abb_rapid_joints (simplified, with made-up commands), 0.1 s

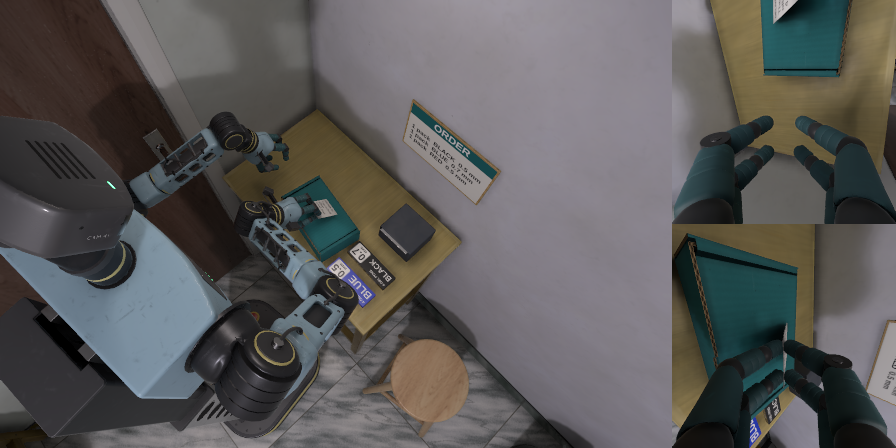R joints 38 3 -91 80 -9 -91 105, 449 21 122, 72 -23 -66, 63 -19 75, 0, tips 18 -7 131, 19 7 131, -19 7 130, -19 -7 130. L joints 4 17 -14 109 18 -81 2, 494 187 173, 43 -15 -89, -85 27 -45, 22, tips 19 19 131, 19 -19 131, -19 -19 131, -19 19 131. Torso joints 856. Base. Camera 116 -340 1161, 30 25 -92, 63 -78 0
T_ROB_R: MoveAbsJ [37.6,2.6,-91.4,80.1,-9.4,-91.0,105.0], v10, fine, tool0;
T_ROB_R: g_MoveTo 0.0;
T_ROB_R: Set_thumb [18.5,-7.1,130.5];
T_ROB_R: Set_index [18.6,6.8,130.9];
T_ROB_R: Set_middle [-18.6,7.0,130.4];
T_ROB_R: Set_ring [-18.6,-7.0,130.4];
T_ROB_L: MoveAbsJ [3.8,17.0,-14.4,109.3,17.9,-81.0,1.7], v10, fine, tool0;
T_ROB_L: g_MoveTo 21.7;
T_ROB_L: Set_thumb [18.7,19.2,130.7];
T_ROB_L: Set_index [18.6,-18.7,130.8];
T_ROB_L: Set_middle [-18.6,-18.7,130.8];
T_ROB_L: Set_ring [-18.6,18.9,131.1];
Set_torso [856.5];
Set_base [0.0,0.0,0.0];

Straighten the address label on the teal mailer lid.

T_ROB_R: MoveAbsJ [35.9,0.9,-93.3,76.4,-12.3,-90.0,107.6], v150, fine, tool0;
T_ROB_R: Set_thumb [18.5,-7.2,129.5];
T_ROB_R: Set_index [18.6,4.6,129.8];
T_ROB_R: Set_middle [-18.6,4.8,129.4];
T_ROB_R: Set_ring [-18.6,-5.4,130.0];
T_ROB_L: MoveAbsJ [15.0,8.3,-22.9,96.3,12.1,-87.2,6.5], v600, fine, tool0;
T_ROB_L: g_MoveTo 21.6;
T_ROB_L: Set_thumb [18.7,20.0,130.7];
T_ROB_L: Set_index [18.6,-18.6,130.8];
T_ROB_L: Set_middle [-18.6,-18.8,130.8];
T_ROB_L: Set_ring [-18.6,19.0,131.0];
Set_base [-0.2,0.0,0.0];
